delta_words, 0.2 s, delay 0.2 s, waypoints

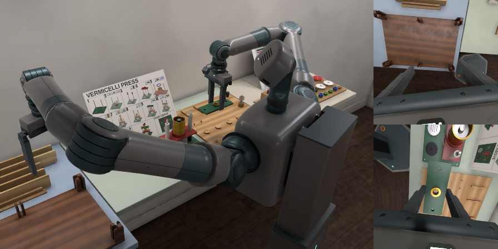R 156 884 1495, 0 100 0, -61 0 79, 60. L -382 739 906, 0 100 0, 64 0 77, 128. Base. Camera 1080, 1 56 83, 100 -3 0

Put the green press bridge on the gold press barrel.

R left 102 up 17 near 43 tipaway 0 close 9 L right 0 tipaway 0 B500500500
